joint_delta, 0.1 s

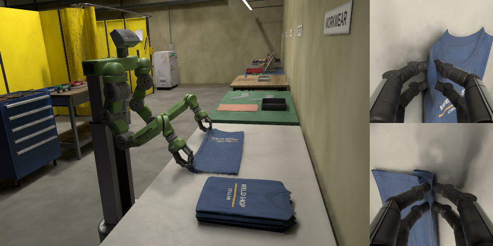R joints 18 -26 51 98 152 114 -53, 501 -289 839, 52 1 -85, -85 0 -52, 0, tips 19 -8 147, 18 8 148, -18 7 148, -18 -8 148. L joints 19 -25 50 99 152 115 -54, 500 299 840, 52 0 -86, 86 0 52, 1, tips 19 9 145, 18 -8 144, -18 -10 145, -18 9 145. Torso joints 619. Base. Camera 869 -1580 1448, -27 92 -28, 96 27 -5

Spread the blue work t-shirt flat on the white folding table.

R504487503506494508491499t499526484i500461474m500462474r500538474 L504489503504495509491499t499480489i500528483m500529482r500471483 B500500500
